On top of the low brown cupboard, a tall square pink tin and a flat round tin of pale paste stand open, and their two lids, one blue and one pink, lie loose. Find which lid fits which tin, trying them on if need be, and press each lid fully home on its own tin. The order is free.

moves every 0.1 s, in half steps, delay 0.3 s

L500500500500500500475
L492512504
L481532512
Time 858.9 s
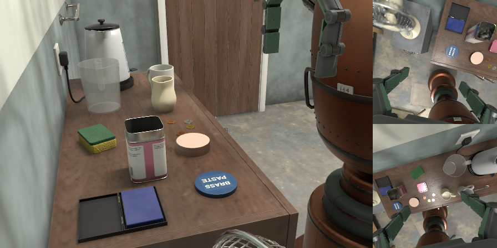C524 R463513476500600500474500597138e530462532 L540534379500600500474500597138e612485329

L464562521
L448586530
L441602533
L436606536
R502498501 L435608538e427530518
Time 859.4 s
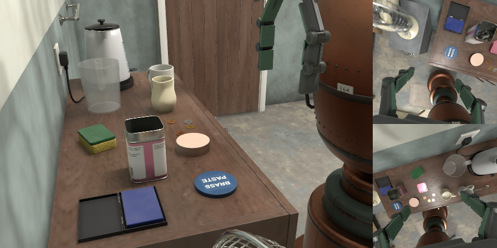C524 R463513475500600500474500597138e530463532 L536541381500600500474500597113e609486329

L435608538
L435608538
L436606534
L444592530
L456570522
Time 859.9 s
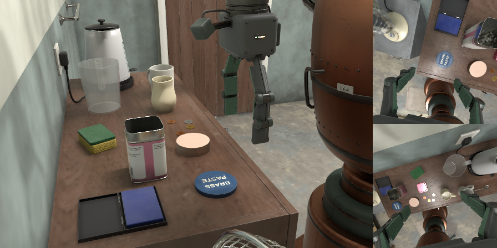C524 R463512475500600500474500597138e530462532 L523562388501600500474500597113e593492332

L473542516
L486520508
hold
hold
hold
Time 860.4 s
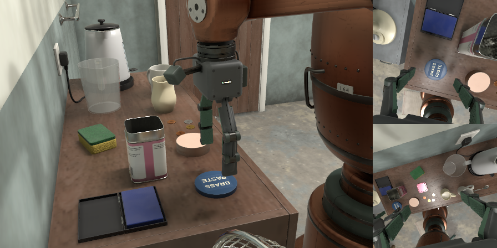C524 R463512476500600500474500597138e530462532 L512580394501600500474500597113e580501337

L503502499
L501516498
L501534498
L500552500
L500560500e492524499
L499554502e491520501
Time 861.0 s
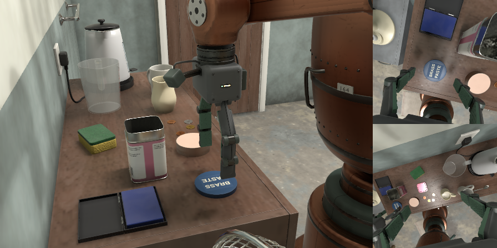C524 R463512476500600500474500597138e530462532 L512582394500600500474500597113e580502337

L502542501499500502460
L499524502499500502460
L500512500499500502460
L500504500500500500462
hold
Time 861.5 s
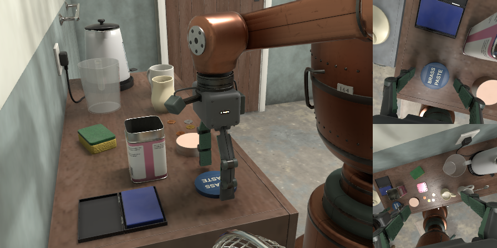C524 R463513475500600500474500597138e530463532 L512593394500600500474500597112e578507337

hold
hold
hold
hold
hold
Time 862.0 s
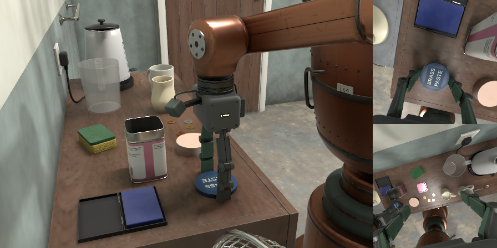C524 R463512476500600500474500597138e530462532 L512594394500600500474500597083e578507337

L496474518
L491448535
L485434556
L487444559
L490468543
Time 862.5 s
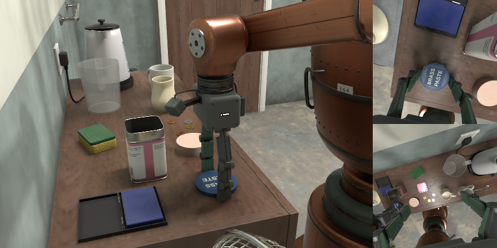C524 R463513475500600500474500597138e530463532 L511593395500600500474500596083e578507337

L494484521
hold
hold
L500500500
L499500504502500501500
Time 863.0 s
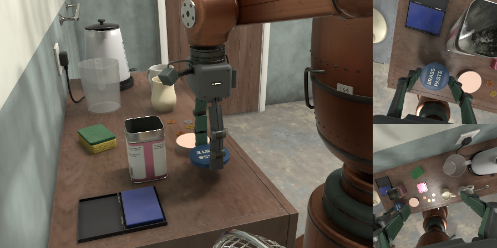C524 R463513476500600500474500597138e530463532 L509584404500600500474500597083e572503342

L494502523504500501500
L488504549507500503500e481502516
L480506576511500504500e465506532
L473508595513500505500e458508540
L472510598513500505500
L476512593513500505500
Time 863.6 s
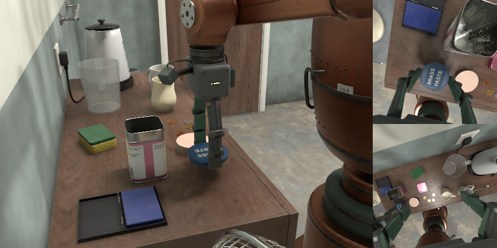C524 R463512475500600500474500597138e530462532 L508584407499600502474498596083e571504343

L481512574511500504500
L486510555
L491508535
L494506523502500501500
L497502514
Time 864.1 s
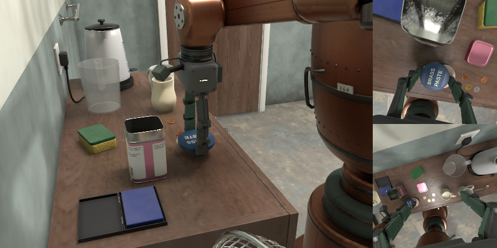C524 R463513476500600500474500597138e530462532 L503586427497599510474489596083e562507352

L498502510500500500500
L499502508493500497500
L500506506486500497500
L500506506481500495500
L499506504481500495500
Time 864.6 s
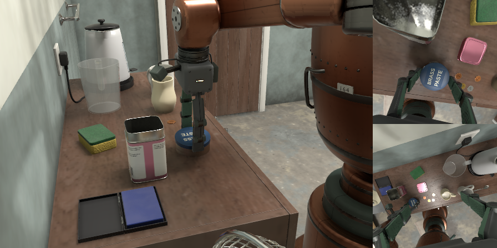C524 R463513476500600500474500597138e530462532 L501588432496599512474487596083e559508355

hold
hold
hold
hold
L502506501
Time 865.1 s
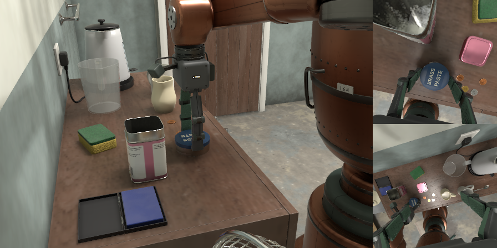C524 R463513476500600500474500597138e530462532 L501589433500600501474499597083e554507363

L502514501
L502518501
L502522501
hold
hold
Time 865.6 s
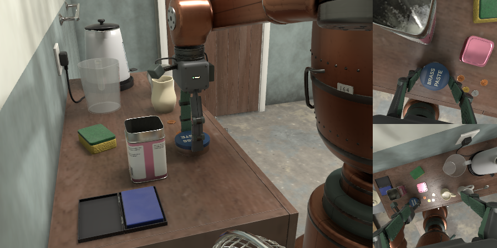C524 R463512476500600500474500597138e530462532 L501589433500600500474500597083e554507363

hold
hold
hold
L503504499498500499518
L503500499
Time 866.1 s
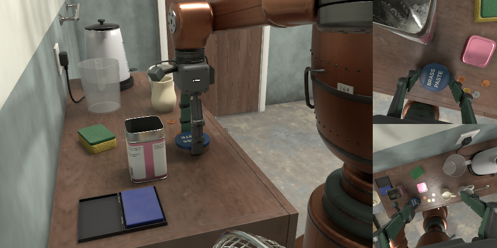C524 R463513476500600500474500597138e530462532 L501591433499600500474500597083e554508363

L500498500
hold
hold
hold
hold
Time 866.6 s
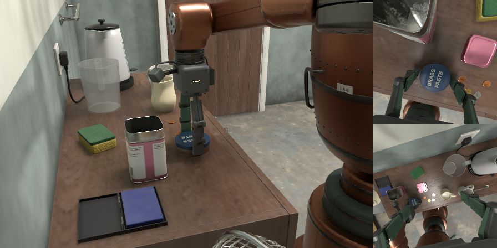C524 R463513476500600500474500597138e530462532 L501591433500600500474500597097e554508363

hold
hold
R496490516 L500474500500500500509e504482500
R491480535 L494452504e504468506
R485466558 L470430517
R483458575 L444430535
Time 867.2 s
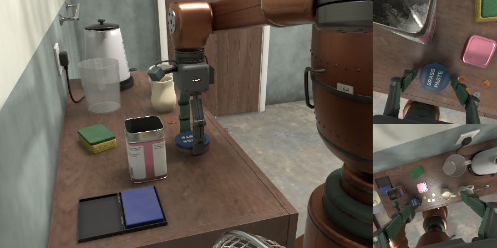C524 R463512476500600500474500597138e530462532 L501591433500600500474500597101e554508363

R479456580 L415452550501500498500
R477458579 L400478557
R483464562 L397498560
R489472547e505496504 L399504559
R495484526 L416506548
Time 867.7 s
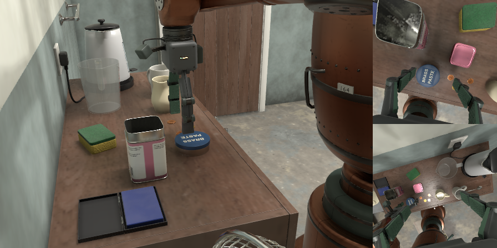C524 R460506487500600500474500597138e531462537 L493579438500600500474500597110e551502371

L438504535500498504500
L463502518
hold
hold
hold
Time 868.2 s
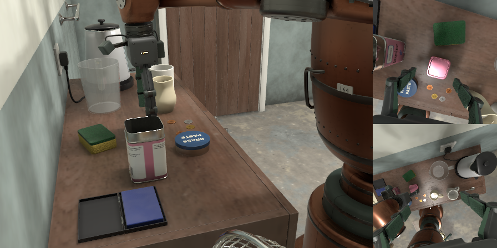C524 R457500497500600500474500597138e532462538 L474579449502600500474500596110e542508393

hold
L500518500
L500536500500502500500e497514503
L500556500e495526502
L498562499e495528502
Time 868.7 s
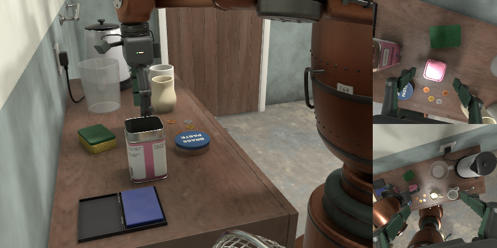C524 R457501497500600500474500597138e532462538 L471580450500600500473500596110e542509395

L499556497
R502498501 L498542499500502500460
L500524500500502500460
L502514501500500500460
L502506501500500500463
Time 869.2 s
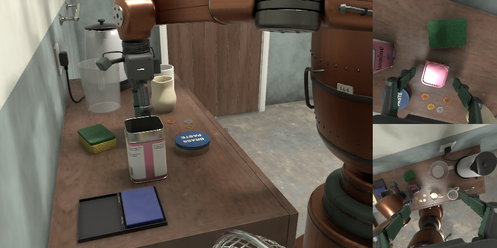C524 R457501497500600500474500597138e531462538 L470590450500600500474500596110e541514395

hold
hold
L500498500
hold
hold
